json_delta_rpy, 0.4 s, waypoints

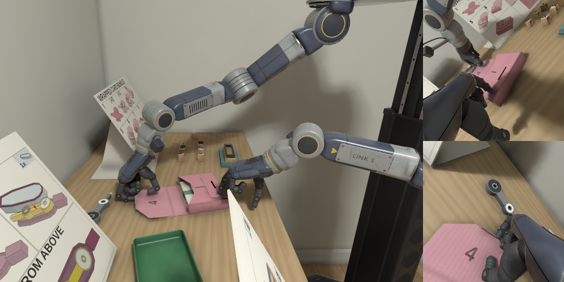R 635 -195 3, -26 2 -97, 96 -6 -26, 21, tips 16 22 106, 17 72 107, 6 43 74, -10 40 66, -22 39 60. L 405 -70 38, 15 -12 -98, -76 62 -19, 54, tips 15 0 125, 15 -94 126, 6 -44 74, -10 -40 66, -21 -39 59. Base. Camera 702 508 430, -33 -88 -35, -94 35 2

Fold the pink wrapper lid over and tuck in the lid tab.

{"right": {"position": {"x": -5.4, "y": 0.8, "z": 13.0}, "rotation": {"roll": 0.0, "pitch": 0.2, "yaw": 0.0}, "thumb": {"thumb_x": -0.1, "thumb_y": -0.2, "thumb_z": 0.0}, "index": {"index_x": 0.0, "index_y": 0.1, "index_z": 0.3}, "middle": {"middle_x": 0.0, "middle_y": -0.1, "middle_z": -0.7}, "ring": {"ring_x": 0.2, "ring_y": 0.0, "ring_z": 0.1}, "little": {"little_x": 0.2, "little_y": 0.0, "little_z": 0.2}}, "left": {"position": {"x": -0.1, "y": 0.8, "z": -3.9}, "rotation": {"roll": 0.5, "pitch": 0.6, "yaw": 0.1}, "grip": 0.55, "thumb": {"thumb_x": 0.3, "thumb_y": 0.2, "thumb_z": 0.0}, "index": {"index_x": 0.1, "index_y": 1.8, "index_z": 0.5}, "middle": {"middle_x": 0.0, "middle_y": -0.1, "middle_z": -0.5}, "ring": {"ring_x": -0.1, "ring_y": 0.0, "ring_z": 0.3}, "little": {"little_x": 0.2, "little_y": 0.0, "little_z": 0.1}}}
